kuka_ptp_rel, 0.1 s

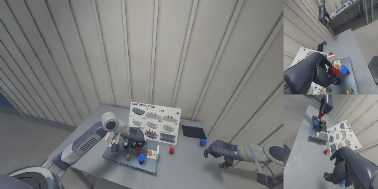R joints 80 63 -80 104 90 -78 -42, 419 -265 241, 0 0 -100, 49 87 0, 29, tips 15 16 124, 15 77 125, 6 43 74, -10 40 66, -21 39 60. L joints 61 49 -77 115 71 -82 -25, 394 118 238, 1 -1 -100, -38 93 -1, 15, tips 15 -26 124, 15 -68 126, 6 -43 72, -10 -40 64, -21 -39 58. Torso joints 732. Base. Camera 120 21 765, 82 21 -54, 25 -97 0

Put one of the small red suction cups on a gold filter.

R: PTP_REL {A1 0.05, A2 -0.17, A3 -0.18, A4 -0.13, A5 -0.14, A6 0.11, A7 -0.20}
L: PTP_REL {A1 2.88, A2 -0.88, A3 -1.66, A4 -2.42, A5 1.47, A6 -0.89, A7 -7.24}
L: GRIP(12.1)
SET_torso({t1 1.5})
